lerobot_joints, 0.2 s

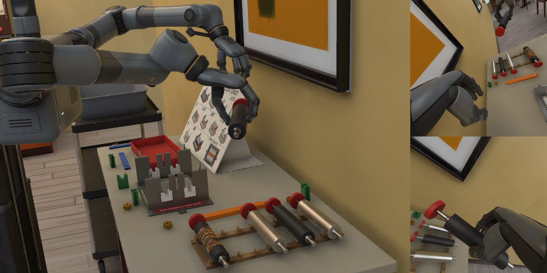R joints 83 88 -82 133 48 -64 84, 582 -200 342, 20 -2 -98, 98 -8 20, 33, tips 17 21 124, 26 71 124, 6 71 125, -15 70 121. L joints 73 91 -63 111 110 -54 -11, 582 260 340, -1 -1 -100, -70 72 0, 29, tips 17 -24 123, 26 -70 124, 6 -70 125, -15 -70 121. Torso joints 767. Base. Camera 545 -1340 666, -4 95 -31, 100 1 -8
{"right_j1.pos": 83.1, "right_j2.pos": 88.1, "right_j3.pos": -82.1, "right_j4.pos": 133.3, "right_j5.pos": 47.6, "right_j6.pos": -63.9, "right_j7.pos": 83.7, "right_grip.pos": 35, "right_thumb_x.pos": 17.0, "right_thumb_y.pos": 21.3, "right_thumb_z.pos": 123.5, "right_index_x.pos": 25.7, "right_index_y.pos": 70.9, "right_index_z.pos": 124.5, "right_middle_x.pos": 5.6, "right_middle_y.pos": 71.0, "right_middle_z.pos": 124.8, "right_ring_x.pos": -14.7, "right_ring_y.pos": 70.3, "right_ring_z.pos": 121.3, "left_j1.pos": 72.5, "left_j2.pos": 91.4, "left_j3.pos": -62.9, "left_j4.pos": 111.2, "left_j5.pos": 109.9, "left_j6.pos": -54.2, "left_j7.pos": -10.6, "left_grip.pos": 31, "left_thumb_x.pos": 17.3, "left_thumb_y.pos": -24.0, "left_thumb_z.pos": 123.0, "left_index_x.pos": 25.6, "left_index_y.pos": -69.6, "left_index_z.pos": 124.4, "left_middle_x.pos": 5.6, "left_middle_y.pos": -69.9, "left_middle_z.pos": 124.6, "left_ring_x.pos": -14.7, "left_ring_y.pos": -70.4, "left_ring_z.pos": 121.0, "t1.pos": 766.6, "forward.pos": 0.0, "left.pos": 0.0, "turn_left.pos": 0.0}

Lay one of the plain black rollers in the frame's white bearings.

{"right_j1.pos": 83.2, "right_j2.pos": 88.2, "right_j3.pos": -82.0, "right_j4.pos": 133.5, "right_j5.pos": 47.7, "right_j6.pos": -64.1, "right_j7.pos": 83.7, "right_grip.pos": 19, "right_thumb_x.pos": 20.2, "right_thumb_y.pos": 54.2, "right_thumb_z.pos": 112.4, "right_index_x.pos": 24.7, "right_index_y.pos": 52.8, "right_index_z.pos": 119.5, "right_middle_x.pos": 5.6, "right_middle_y.pos": 59.8, "right_middle_z.pos": 121.0, "right_ring_x.pos": -14.6, "right_ring_y.pos": 65.4, "right_ring_z.pos": 120.3, "left_j1.pos": 72.5, "left_j2.pos": 91.7, "left_j3.pos": -62.8, "left_j4.pos": 111.6, "left_j5.pos": 110.0, "left_j6.pos": -54.2, "left_j7.pos": -10.5, "left_grip.pos": 31, "left_thumb_x.pos": 17.2, "left_thumb_y.pos": -23.3, "left_thumb_z.pos": 123.4, "left_index_x.pos": 25.8, "left_index_y.pos": -69.3, "left_index_z.pos": 124.4, "left_middle_x.pos": 5.6, "left_middle_y.pos": -69.3, "left_middle_z.pos": 124.1, "left_ring_x.pos": -15.1, "left_ring_y.pos": -70.6, "left_ring_z.pos": 121.1, "t1.pos": 766.7, "forward.pos": 0.0, "left.pos": 0.0, "turn_left.pos": 6.5}
